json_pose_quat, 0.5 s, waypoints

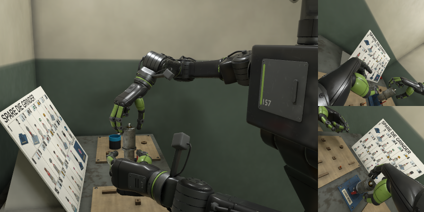R 434 -266 156, -1 0 -100, 96 26 -1, 51, tips 15 14 124, 24 79 125, 7 80 126, -10 41 66, -21 39 60. L 498 -26 162, -18 -98 0, -98 18 0, 25, tips 15 -19 124, 15 -74 125, 7 -43 74, -10 -40 66, -21 -39 59. Base. Camera 651 616 415, -33 -92 -20, -94 33 2
{"right": {"position": [0.434, -0.266, 0.156], "rotation": [0.004, -0.607, -0.795, 0.004], "gripper": 0.051, "thumb": [0.015, 0.014, 0.124], "index": [0.024, 0.079, 0.125], "middle": [0.007, 0.080, 0.126], "ring": [-0.010, 0.041, 0.066], "little": [-0.021, 0.039, 0.060]}, "left": {"position": [0.498, -0.026, 0.162], "rotation": [0.545, 0.451, -0.543, 0.452], "gripper": 0.025, "thumb": [0.015, -0.019, 0.124], "index": [0.015, -0.074, 0.125], "middle": [0.007, -0.043, 0.074], "ring": [-0.010, -0.040, 0.066], "little": [-0.021, -0.039, 0.059]}, "base": [0.000, 0.000, 0.000]}

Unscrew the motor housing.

{"right": {"position": [0.435, -0.266, 0.156], "rotation": [0.002, -0.839, -0.543, 0.007], "thumb": [0.015, 0.013, 0.124], "index": [0.024, 0.080, 0.125], "ring": [-0.010, 0.041, 0.064]}, "left": {"position": [0.499, -0.026, 0.162], "rotation": [0.544, 0.453, -0.542, 0.452], "gripper": 0.024, "index": [0.015, -0.075, 0.126]}, "base": [-0.001, -0.001, -0.001]}
